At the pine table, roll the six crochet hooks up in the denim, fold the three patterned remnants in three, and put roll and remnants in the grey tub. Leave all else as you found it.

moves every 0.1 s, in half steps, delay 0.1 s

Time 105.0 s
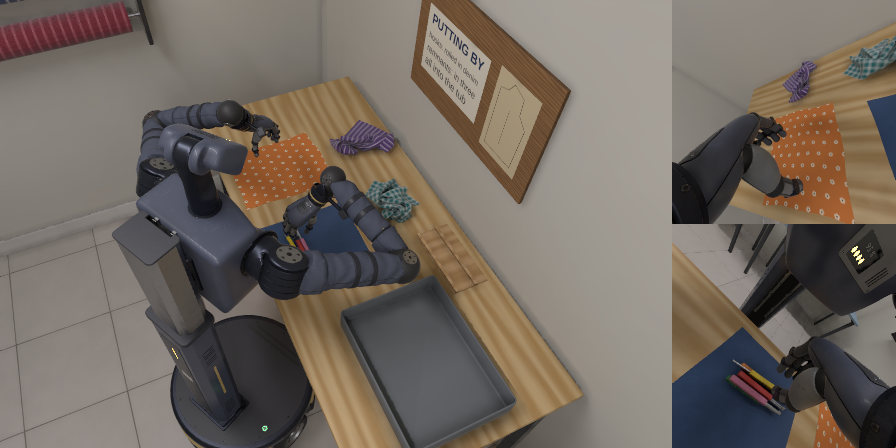C552 R474822491494599511413501450019t515530624i521564625m504564625r488564622l472567609e544792442 L444797559500600500437500422070t515496625i521411625m504411625r488410622l472408608e361784567

R500464500e500462500 L500464500e500464500
R500464500e500464500 L500464500e500464500
R500464500e500466500 L500464500e500464500
R500466500e499466498 L500464500e499464498
R500466500e499462498 L500466500e497462497
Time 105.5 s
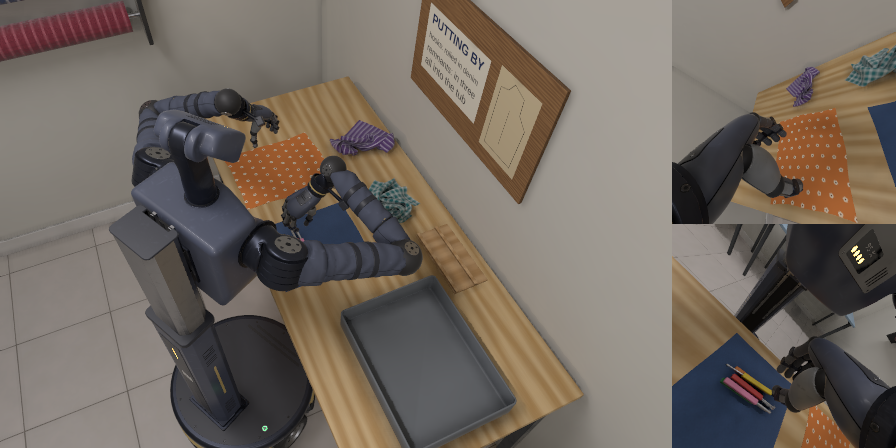C552 R474812491494599511413501450019t515530624i521564625m504564625r488564622l472567609e544782442 L444787559500600500437500422070t515496625i521411625m504411625r488410622l472408608e361774567

R500472500e498464496 L499472498e494464496
R500484500 L499484498e495480498
hold
hold
hold
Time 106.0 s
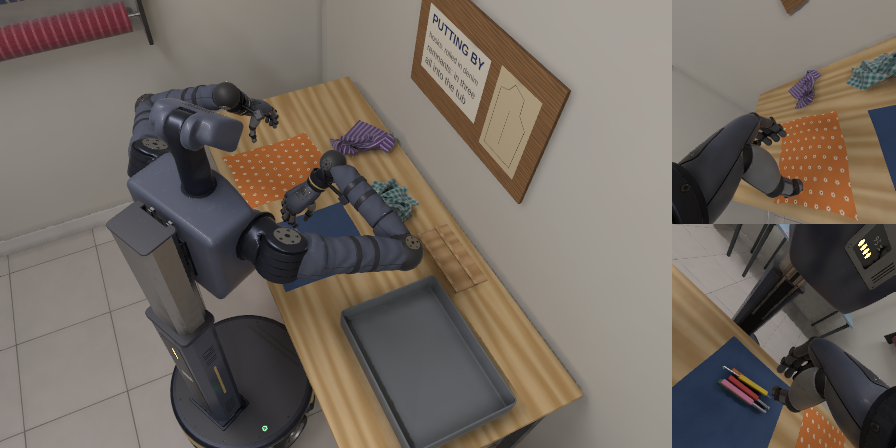C552 R474807491494599511413501450019t515530624i521564625m504564625r488564622l472567609e543775441 L444782559500600500437500422070t515496625i521411625m504411625r488410622l472408608e360767566

hold
R499498498
B500500497
B500500491
B500500481
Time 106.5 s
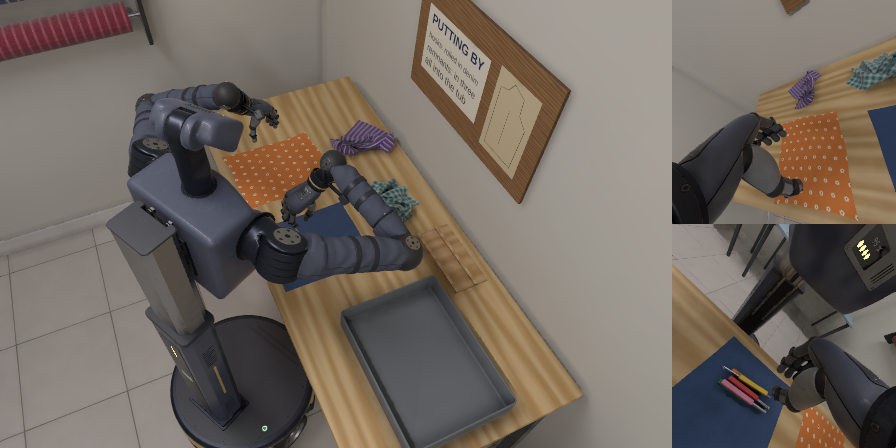C552 R474807491494599511413501450019t515530624i521564625m504564625r488564622l472567609e543775441 L445782559500600500437500423070t515496625i521411625m504411625r488410622l472408608e360767566

B500500472
R503500497 B500500463
L502500499 B500500455
L502500499 B500500447
B500500441
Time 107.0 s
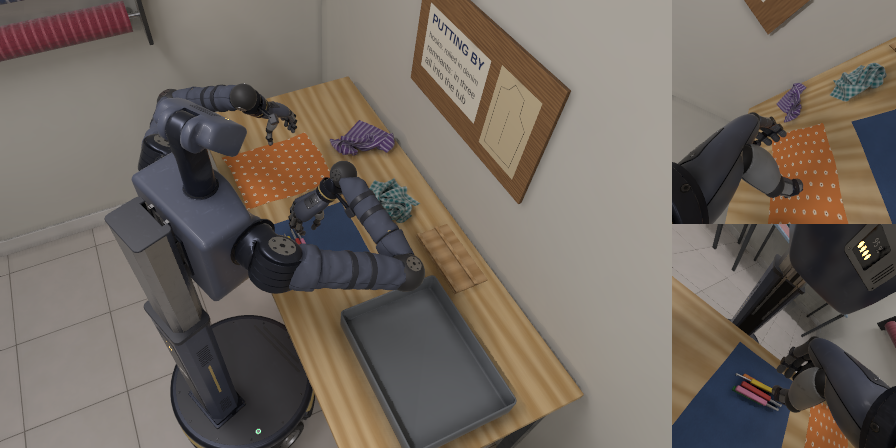C552 R481807483496599512407501462019t515530624i521564625m504564625r488564622l472567609e543775426 L460782554500600500427500431070t515496625i521411625m504411625r488410622l472408608e375767572

B500500435
L501498497 B500500430
B500500425
B500500422
L502500499 B499500420
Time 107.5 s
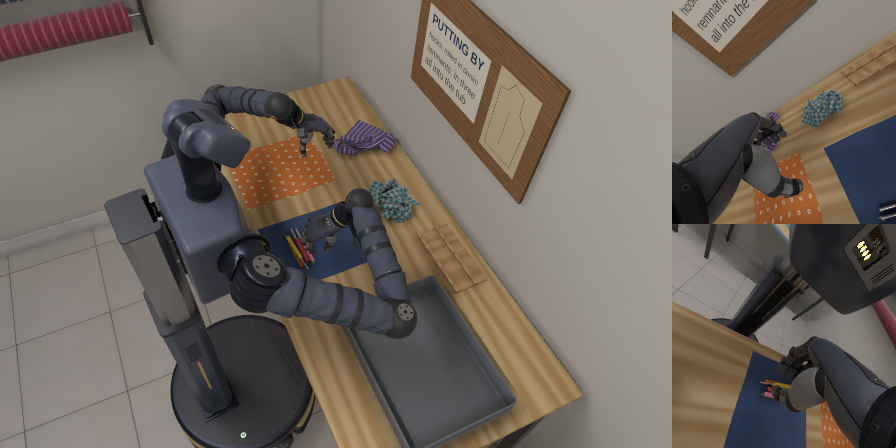C552 R490807464499599513401501488019t515530624i521564625m504564625r488564622l472567609e535775395 L489782538500600500412500453070t515496625i521411625m504411625r488410622l472408608e409768577

B499500419
B500500418
B500500419
B500500421
B500500425
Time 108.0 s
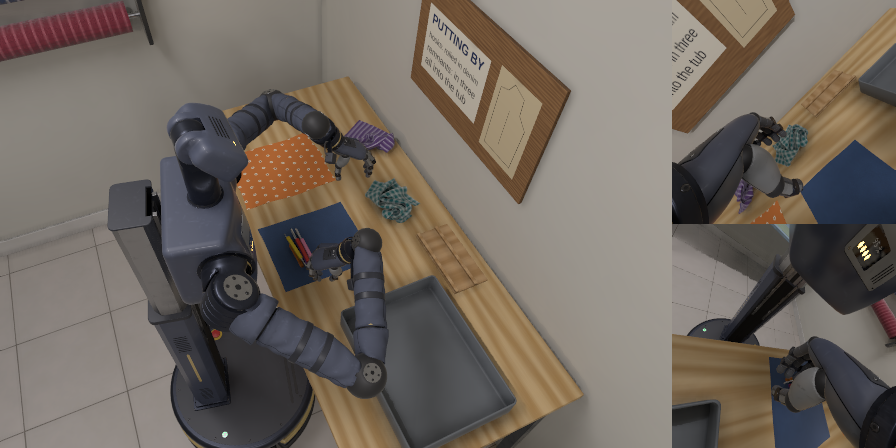C552 R493807438503599512402501521019t515530624i521564625m504564625r488564622l472567609e511775355 L517782508500600500401500484070t515496625i521411625m504411625r488410622l472408608e459768570

B500500429
B499500434
B499500440
B500500447
L499500503 B500500455
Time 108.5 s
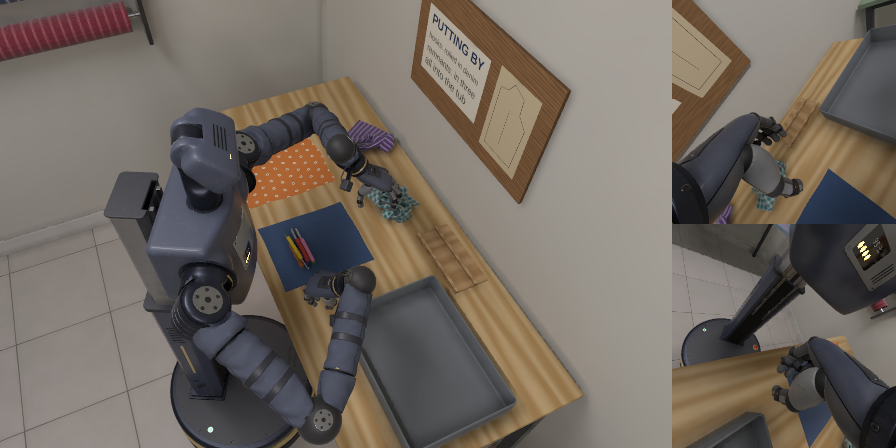C552 R490807421506599511409501542019t515530624i521564625m504564625r488564622l472567609e491775337 L529782484500600500400500507070t515496625i521411625m504411625r488410622l472408608e484768558

L499500503 B500500463
B500500471
B500500480
R501500502 B500500490
L499500503 B496500498
